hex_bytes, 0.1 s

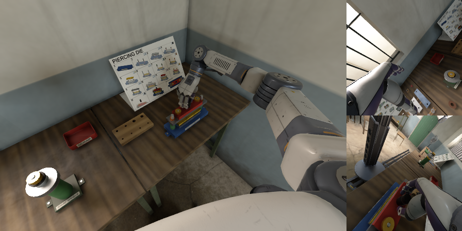R 72 525 510, 0 100 0, -64 0 -77, 32, tips 15 23 124, 24 71 126, 6 71 125, -10 40 66, -21 39 59. L -590 138 33, 0 100 0, 35 0 -94, 96, tips 15 12 123, 21 -106 124, 4 -106 125, -13 -107 122, -28 -104 102. Base. Head -20 51. Camera 1518, 0 77 63, 100 0 0

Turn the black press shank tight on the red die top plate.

8037FD8007FA7FA819BF680080D8008007E68008007F3800800800800800800800800800800800800800000800800800800800800800800800800800800800800800800800800800800
